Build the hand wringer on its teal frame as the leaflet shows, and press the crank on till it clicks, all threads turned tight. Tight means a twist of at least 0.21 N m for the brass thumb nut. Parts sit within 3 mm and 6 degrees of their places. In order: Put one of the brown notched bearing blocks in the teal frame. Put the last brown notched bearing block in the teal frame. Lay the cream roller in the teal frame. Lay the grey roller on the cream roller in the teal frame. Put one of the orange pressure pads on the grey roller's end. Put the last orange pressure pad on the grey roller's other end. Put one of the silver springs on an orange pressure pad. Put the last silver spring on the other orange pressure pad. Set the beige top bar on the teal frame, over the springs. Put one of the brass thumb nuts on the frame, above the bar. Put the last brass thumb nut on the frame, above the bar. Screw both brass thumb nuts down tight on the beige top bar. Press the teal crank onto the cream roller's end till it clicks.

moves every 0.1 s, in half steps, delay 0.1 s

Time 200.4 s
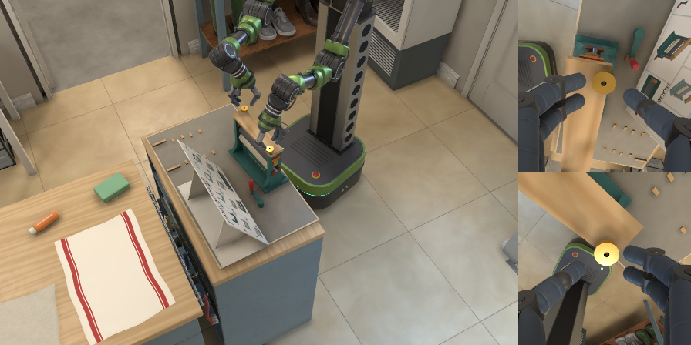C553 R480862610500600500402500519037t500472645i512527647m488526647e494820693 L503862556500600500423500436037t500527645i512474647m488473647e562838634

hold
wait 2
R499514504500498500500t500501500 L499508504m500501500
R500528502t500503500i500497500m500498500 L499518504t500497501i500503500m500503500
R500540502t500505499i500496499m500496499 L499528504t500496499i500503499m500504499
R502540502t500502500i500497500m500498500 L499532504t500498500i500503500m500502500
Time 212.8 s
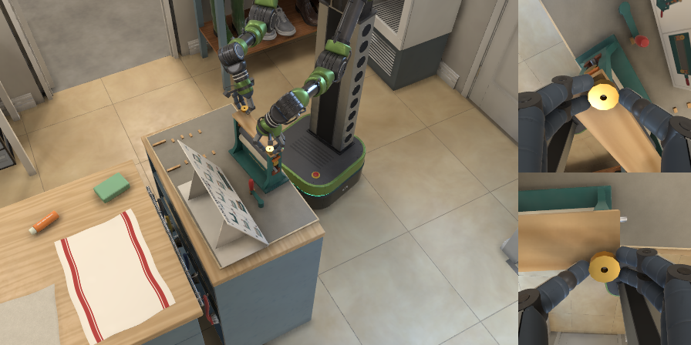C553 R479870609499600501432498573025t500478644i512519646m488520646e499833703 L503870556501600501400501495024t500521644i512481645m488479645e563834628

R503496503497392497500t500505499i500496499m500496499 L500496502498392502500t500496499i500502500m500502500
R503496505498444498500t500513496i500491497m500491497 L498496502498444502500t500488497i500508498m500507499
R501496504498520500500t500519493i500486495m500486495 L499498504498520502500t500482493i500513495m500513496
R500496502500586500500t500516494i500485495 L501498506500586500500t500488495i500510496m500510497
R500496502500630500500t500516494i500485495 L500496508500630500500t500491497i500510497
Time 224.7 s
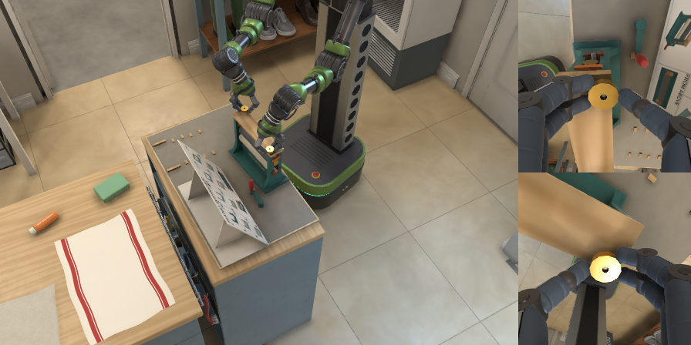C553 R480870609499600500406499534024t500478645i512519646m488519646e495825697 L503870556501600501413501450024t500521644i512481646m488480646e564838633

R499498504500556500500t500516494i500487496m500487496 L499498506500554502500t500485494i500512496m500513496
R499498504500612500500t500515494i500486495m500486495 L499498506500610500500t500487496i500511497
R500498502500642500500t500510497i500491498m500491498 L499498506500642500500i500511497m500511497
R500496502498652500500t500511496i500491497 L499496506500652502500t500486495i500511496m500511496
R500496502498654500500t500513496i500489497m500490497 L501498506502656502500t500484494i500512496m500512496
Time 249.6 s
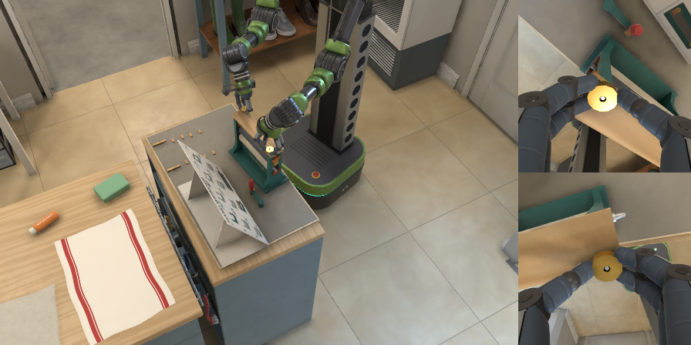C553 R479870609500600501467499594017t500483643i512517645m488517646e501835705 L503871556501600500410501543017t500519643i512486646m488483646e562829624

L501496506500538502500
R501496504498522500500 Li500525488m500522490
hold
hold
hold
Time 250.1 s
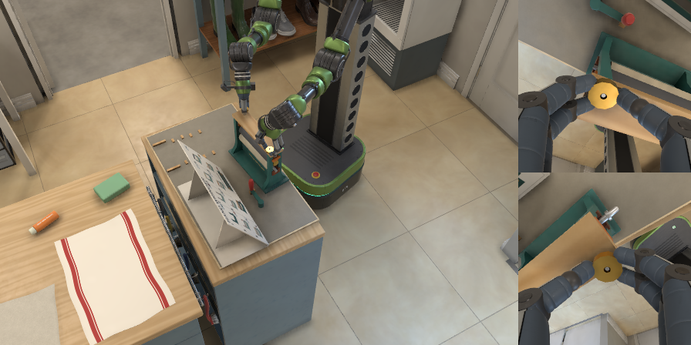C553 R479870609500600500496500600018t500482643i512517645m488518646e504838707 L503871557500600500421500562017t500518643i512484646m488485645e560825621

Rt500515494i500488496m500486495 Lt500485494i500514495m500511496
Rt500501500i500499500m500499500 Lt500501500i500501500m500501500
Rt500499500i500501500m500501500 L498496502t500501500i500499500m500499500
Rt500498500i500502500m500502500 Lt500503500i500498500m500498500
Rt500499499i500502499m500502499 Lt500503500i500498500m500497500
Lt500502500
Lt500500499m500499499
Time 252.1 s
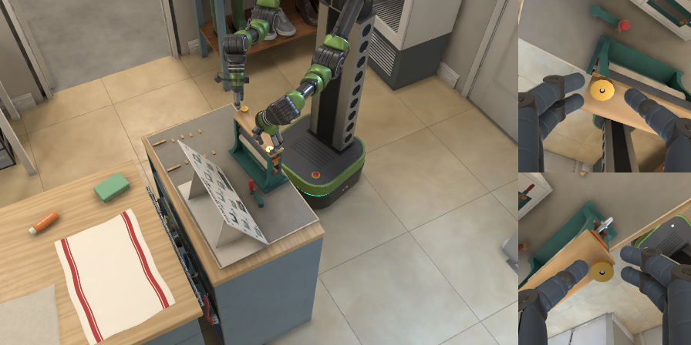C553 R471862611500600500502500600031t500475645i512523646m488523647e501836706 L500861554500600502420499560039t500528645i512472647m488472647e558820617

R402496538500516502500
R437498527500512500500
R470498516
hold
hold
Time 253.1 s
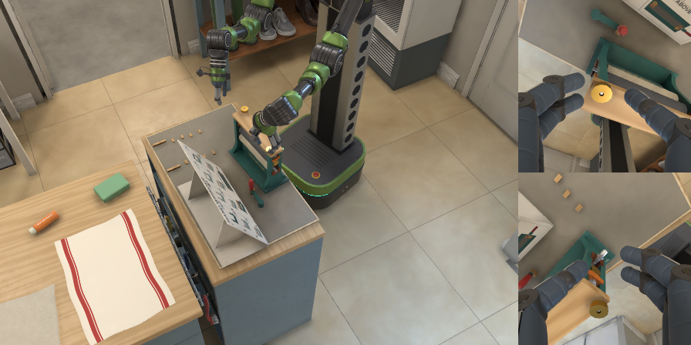C553 R456862617500600500512500599031t500475645i512523646m488523647e494836708 L499859551501600504419499559039t500528645i512472647m488472647e556813613

B512524500
B516532500
B520539500
B523545500
R502498498 B526550500
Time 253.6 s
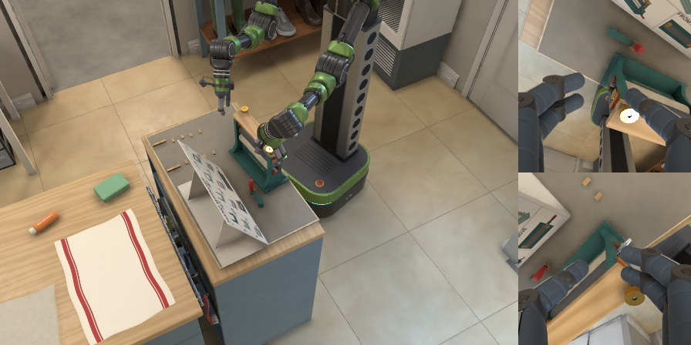C553 R461862600500600500512500599031t500475645i512523646m488523647e498836693 L504859534501600504419499559039t500528645i512472647m488472647e560813598

B528554501
B530558501
L501498504 B531560500
B532562500
B532562500
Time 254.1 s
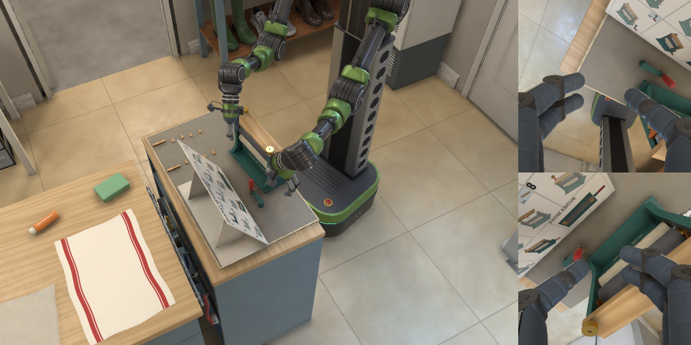C553 R470862566499600500512500599031t500475645i512523646m488523647e507836661 L513859501501600504419499559039t500528645i512472647m488472647e569813566

B532562500
B531560500
B529557501
B527552501
B524548500
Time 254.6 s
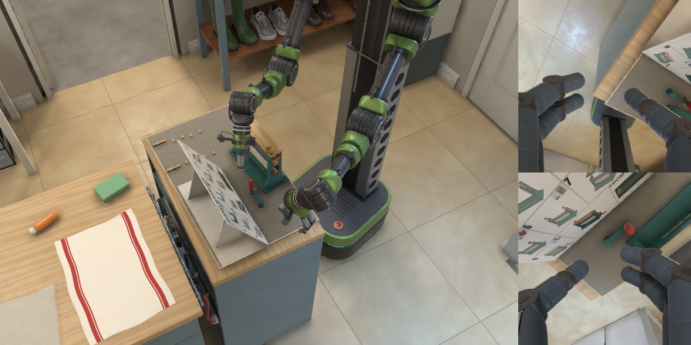C553 R480862531499600500512500599031t500475645i512523646m488523647e517836626 L523859465501600504419499559039t500528645i512472647m488472647e579813531

B522542500
B518535500
B515528500
B511521500
B507513500
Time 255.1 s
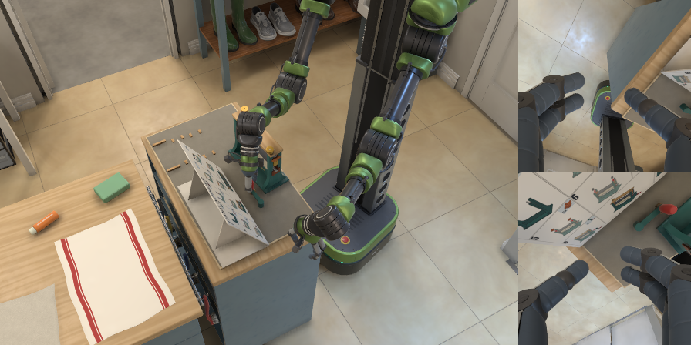C553 R486862509499600500512500599031t500475645i512523646m488523647e524836603 L529859444501600504419499559039t500528645i512472647m488472647e586814509

hold
hold
R500498508500498500500 B500500500
R501506504502484500500
R502518498503466503500
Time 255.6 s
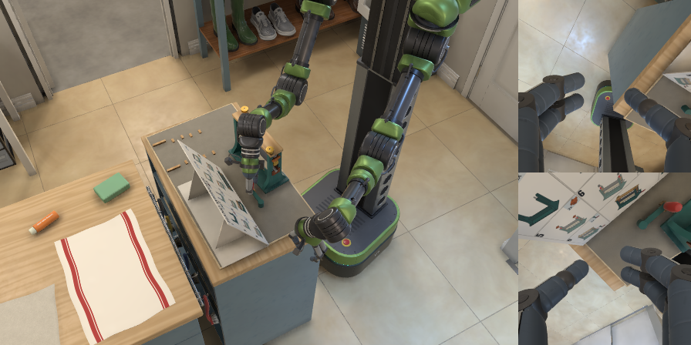C553 R486862508499600500511500599031t500475645i512523646m488523647e525836599 L529858443501600504419499559039t500528645i512472647m488472647e587814505

R502530498507446504500
R502536502507430506500
R503540507509420506500
R502544511507416506500
R502544511507414504500
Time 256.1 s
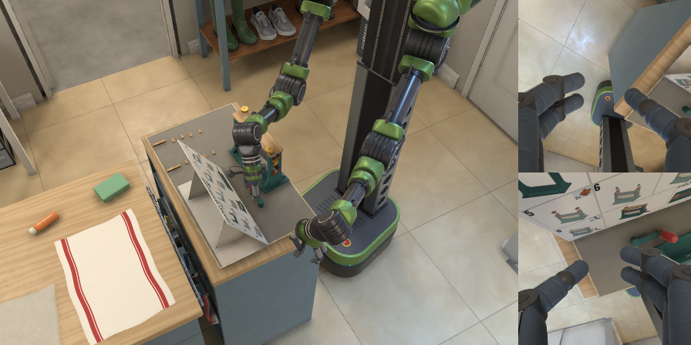C553 R487869508495600505469494595031t500475645i512523646m488523647e523834598 L530859442501600504419499559039t500528645i512472647m488472647e587813504

R502544509507412504500
R503544507509412504500
R503546507507412506500
R505546507507412506500
R504544509507412504500
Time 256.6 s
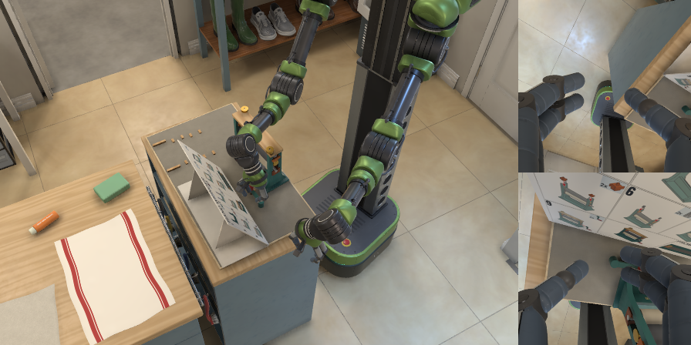C553 R487878509488599505420487558031t500475645i512523646m488523647e520829594 L530859442501600504419499559039t500528645i512472647m488472647e587813504

R504544511507412504500
R503542513507414504500
R503544515507414504500
R505542515507412504500
R505540515507412504500
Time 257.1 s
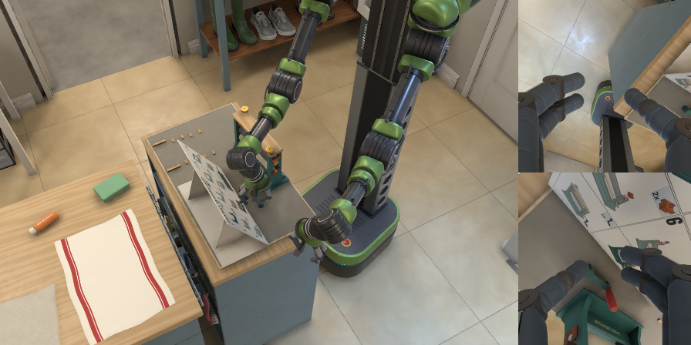C553 R487888510483598501402483500031t500475645i512523646m488523647e518822588 L530859442501600504419499559039t500528645i512472647m488472647e587813504

R506538518507412504500
R506536520506412501500
R506536520506412501500
R507534524508412502500
R509530526508412502500
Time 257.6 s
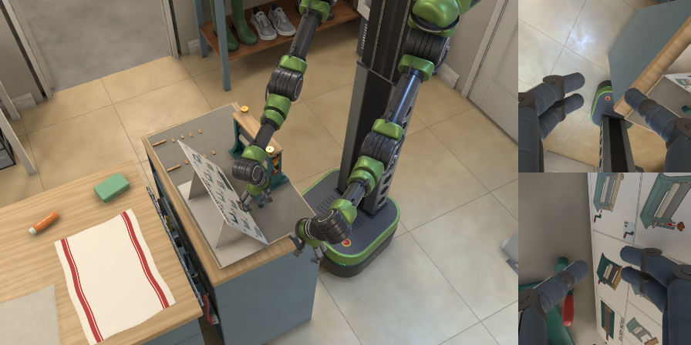C553 R488897513482598495421482441031t500475645i512523646m488523647e518813582 L530859442501600504419499559039t500528645i512472647m488472647e587813504

R510526531510412500500
R508524530510414500500
R508522530513414499500
R508522530513414499500e518516502
R508518530515414497500e524540513
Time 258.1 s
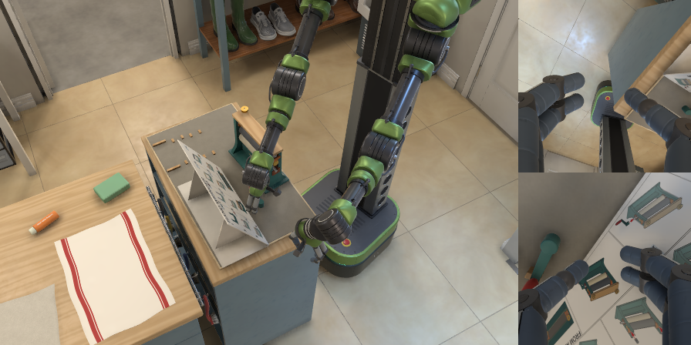C553 R489903517486599491471488405031t500475645i512523646m488523647e521809578 L530859442501600504419499559039t500528645i512472647m488472647e587813504

R507516532517414497500e529562527
R507514534517414497500e532570533
R509514535519414498500e531566537
R509512535519414498500e533562538
R509512533519414498500
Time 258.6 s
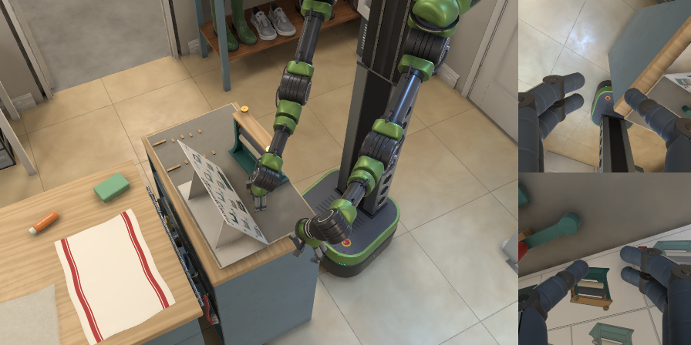C553 R490907522492600497531499405031t500475645i512523646m488523647e527821584 L530859442501600504419499559039t500528645i512472647m488472647e587813504

R509510533519414498500
R511512533519414498500
R509510533519414498500
R509510533521414498500
R510510531520416500500
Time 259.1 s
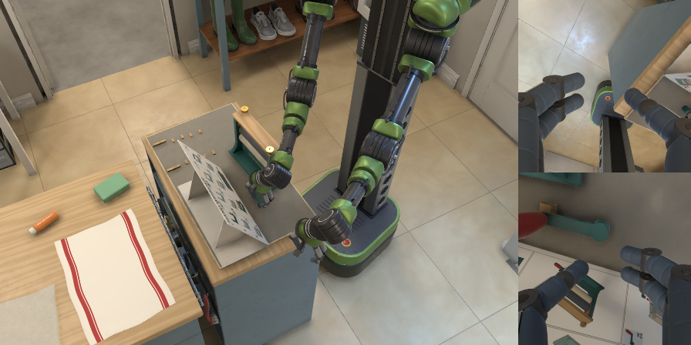C553 R492910528494600506580509441031t500475645i512523646m488523647e534835594 L530859442501600504419499559039t500528645i512472647m488472647e587813504

R510512531518418500500
R507510526516428499500
R506508522513440499500
R503504515508462500500
R502502509504480501500
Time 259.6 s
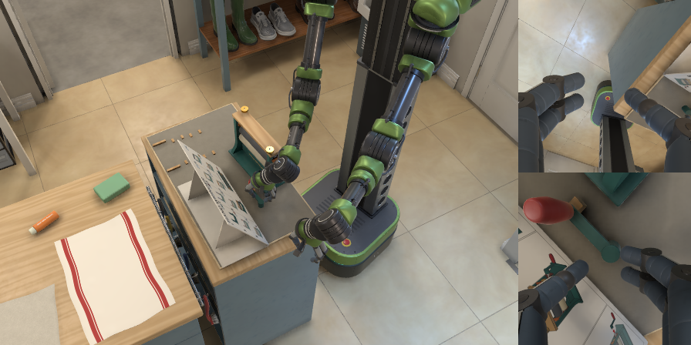C553 R493912533489598514599512491031t500475645i512523646m488523647e539845606 L530859442501600504419499559039t500528645i512472647m488472647e587813504

hold
hold
hold
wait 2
R499508504500500492500
R498520502499500484500
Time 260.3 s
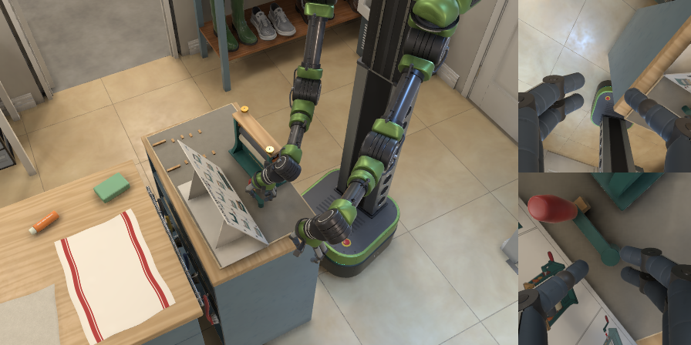C553 R494912533488598514599513496031t500475645i512523646m488523647e540846608 L530859442501600504419499559039t500528645i512472647m488472647e587813504

R498534502498500479500
R498544502498502479500
R498544502
R500538502500500492500t500504500i500497500m500496500
R502524502t500505500i500496500m500495500
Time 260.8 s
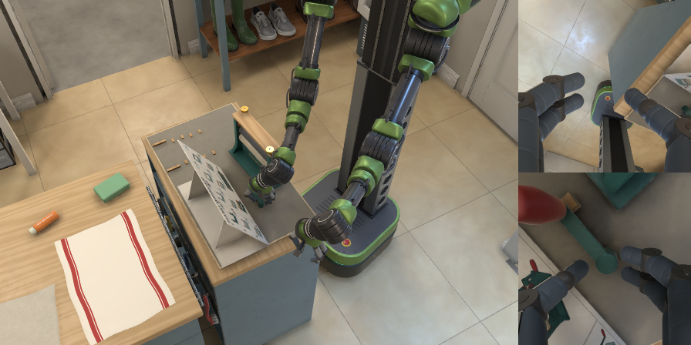C553 R493919533500599514600501496031t500475645i512523646m488523647e537844605 L530859442501600504419499559039t500528645i512472647m488472647e587813504

R501512504t500505500i500496500m500495500
Rt500505500i500496500m500495500
Rt500505500i500496500m500495500
Rt500505500i500496500m500495500
Rt500499500i500496501m500499500
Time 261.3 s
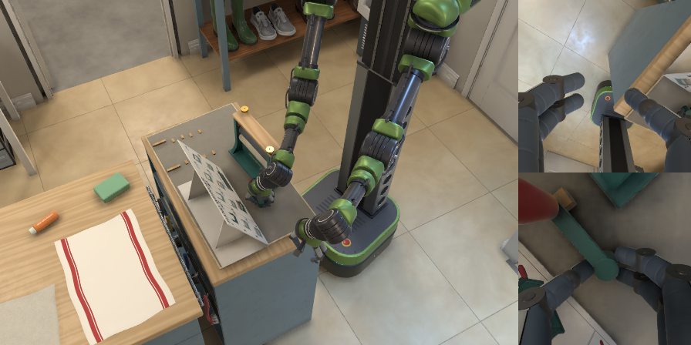C553 R493923533501599514600500496018t500482646i512518646m488517647e536843604 L530859442501600504419499559039t500528645i512472647m488472647e587813504

Rt500505498i500498499m500496498
Rt500515493i500491496m500488495
Rt500524488i500485493m500482492
R501496504i500485494 L500498508t500497500i500504500m500504500
R499480506497502497500t500521491i500484494 L491500531t500489500i500512500m500512500
R494462509493502492500t500519491 L479502559500502502500t500497500i500502500m500502500
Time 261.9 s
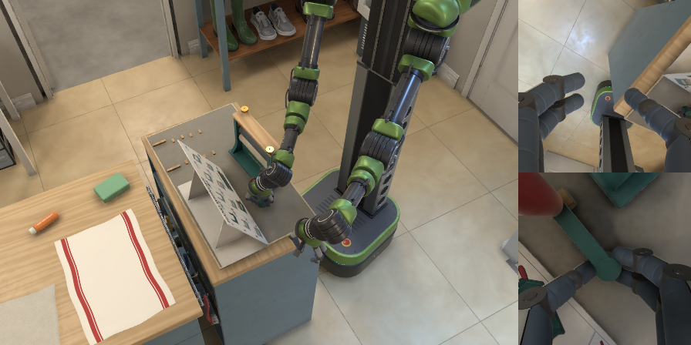C553 R493923533501599514600500496013t500486644i512516646m488515646e536843604 L530859442501600504419499559038t500528645i512473647m488473647e587813504

R480444526489506485500i500483493m500482493 L463506594t500493498i500506498m500506498
R465434548486508479500t500521490i500482492m500481492 L454506619497504503500t500498501i500504500m500504500
R444436580478510469500t500522490i500481492m500480492 L450508639497504503500t500497501
R427442603472512461500t500523489i500481491 L448508646497504503500t500498501i500503501m500503501
R416454623466514456500 L450506649499506504500t500493498i500505499m500505499
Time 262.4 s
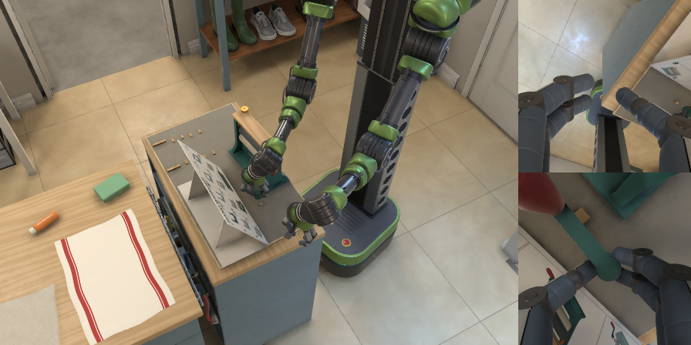C553 R489913539513599506599488492012t500486644i512516646m488515646e534849614 L523860459500600503420498560021t500520645i512482647m488482646e586827516

R413462631465514454500t500522489 L454504650499506504500t500483493i500513495m500513495
R411468636463514453500 L458502648500508502500t500495499i500504499m500504499
R413472639461516455500 L460502649500508502500t500505502i500497501m500497501
R416478642461516455500 L464498650500510500500t500509504
R420484642459516454500 L466498650500512500500
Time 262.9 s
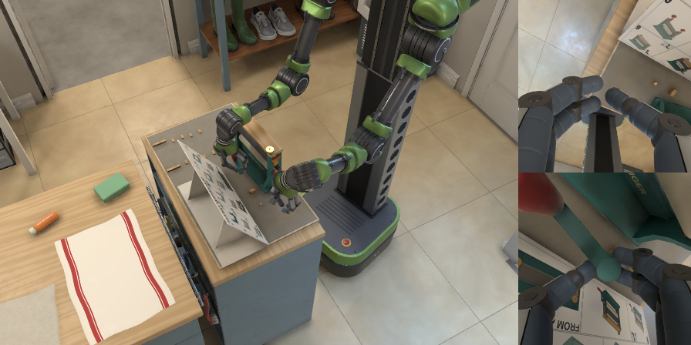C553 R471905564543588479588454490012t500486644i512516646m488515646e527854633 L513861490498600501423498564006t500511643i512489645m488488645e585839534

R428490646459516454500 L468496651500512500500i500498501m500498501
R435494650457518454500 L468496651500512498500
R453498653455518452500 L468494651500512498500
R471504655453520451500 L470494651500514498500
R495506654449520450500 L472494651500514498500
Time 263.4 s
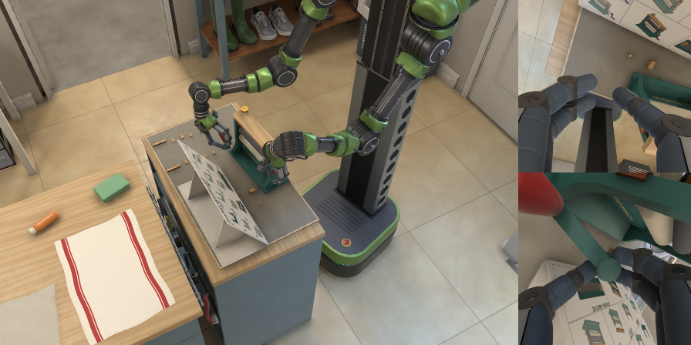C553 R457903594564558449567426499012t500486644i512516646m488515646e517853646 L505861521498600500429499570016t500517646i512484647m488484647e584845548

R519510647449520452500 L474496650500514498500
R537510624452518455500 L474498650500514500500
R543510597461516463500 L476502648500514500500
R534504559474510476500 L476508648500514500500
L475514644500514500500
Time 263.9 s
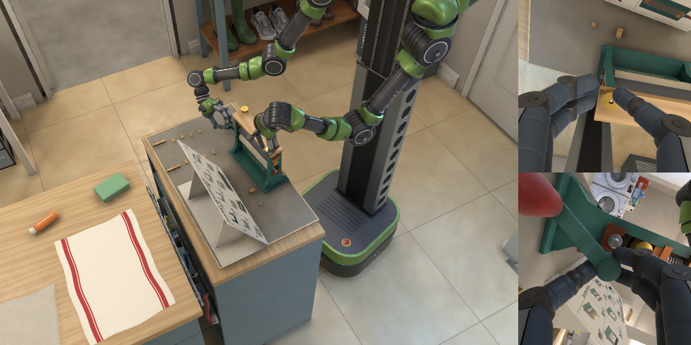C553 R460904622568513428540411521012t500486644i512516646m488515646e510850659 L499861552500600500436500577016t500517646i512484647m488484647e582848561

R509498508 L479526628500512500500
L484536605502510500500
L491544572502508500500
L497548542
R504498499500500500500 L502542519500502500500
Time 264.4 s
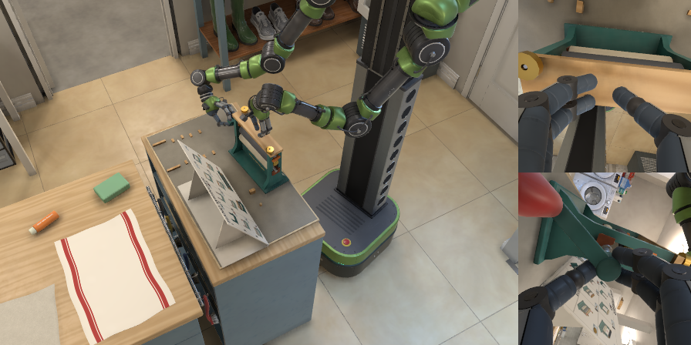C553 R461904625566506426536410525012t500486644i512516646m488515646e510850661 L494866577500600500443500582016t500517646i512484647m488484647e582848570

L503532507
hold
Rt500521490i500480491m500480491 L504516501
hold
hold
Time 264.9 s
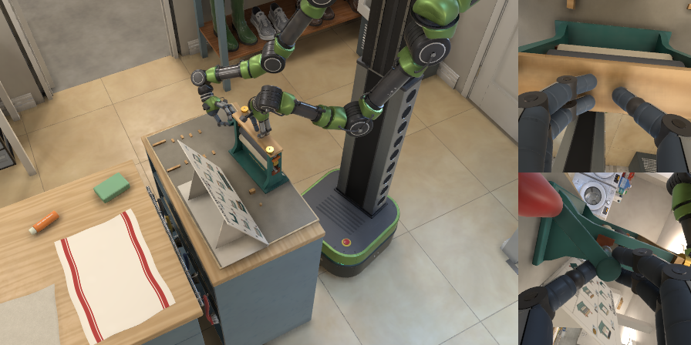C553 R462904625566506426536410525012t500486644i512516646m488515646e510850661 L494871579500600499443500582015t500516645i512484647m488484646e583849571

Lt500502501
hold
Lm500501500
Lt500503501
R503498497
hold
Lm500502501
Lt500504502
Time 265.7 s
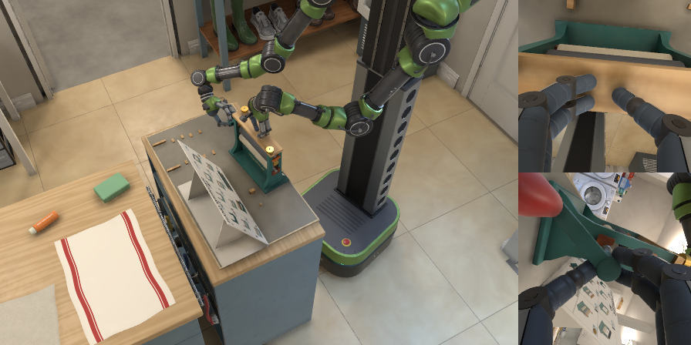C553 R462904625566506426536410525012t500486644i512516646m488515646e510850661 L494871579500600499443500582015t500516645i512484646m488483646e583849572

hold
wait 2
R503500495498496498500
R507500487497490497500
R512500480497486497500 Lt500505501
R516500475497486497500 Lt500505502
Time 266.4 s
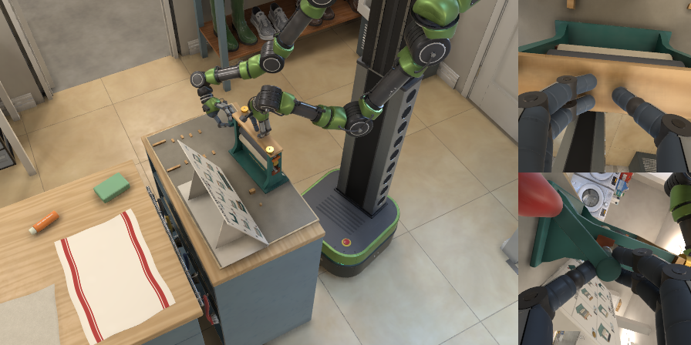C553 R463904624569504427534410527012t500486644i512516646m488515646e508849661 L494871579500600499443500583015t500516645i512484647m488484647e583849572

R516500475
R515500477498494500500 Lt500505502
R514498481
R512498484 Lm500502500
Lt500506502
